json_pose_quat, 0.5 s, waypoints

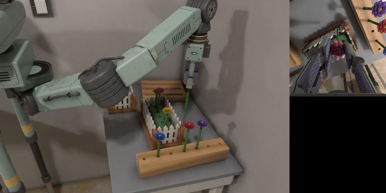R 754 -95 282, 0 -1 -100, -47 -88 1, 25. Camera 432 -716 662, 21 81 -55, 97 -23 3
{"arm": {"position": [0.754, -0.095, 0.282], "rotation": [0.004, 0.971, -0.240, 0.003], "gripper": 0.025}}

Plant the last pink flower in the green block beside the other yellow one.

{"arm": {"position": [0.716, -0.054, 0.282], "rotation": [0.000, 0.971, -0.240, -0.001], "gripper": 0.020}}
